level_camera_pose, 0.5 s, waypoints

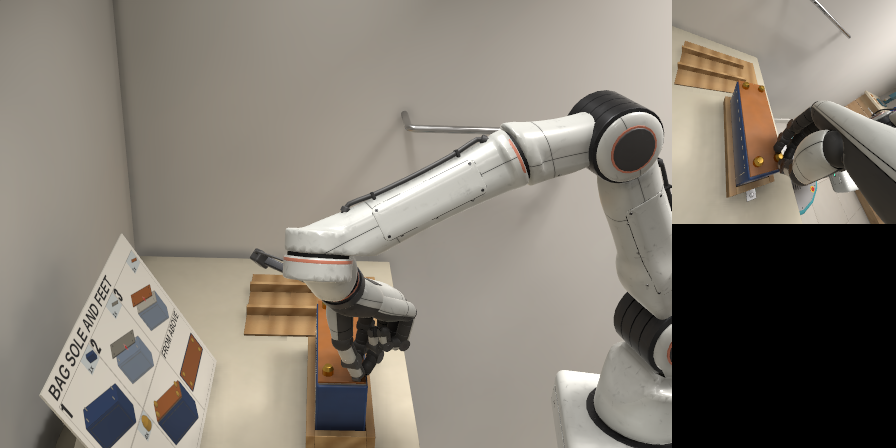R 59 722 967, -1 100 0, 61 0 79, 2, tips 12 57 174, 34 83 177, 8 77 175, -14 57 88, -30 56 80. Base. Camera 862, 2 45 89, 100 -4 0
R515681492499600500561500579002t500500500i500500500m500500500r500500500l500500500 B500500500

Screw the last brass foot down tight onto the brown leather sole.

R515680492499600501456499590007t510498502i500500501m501504504r499500505l500499505
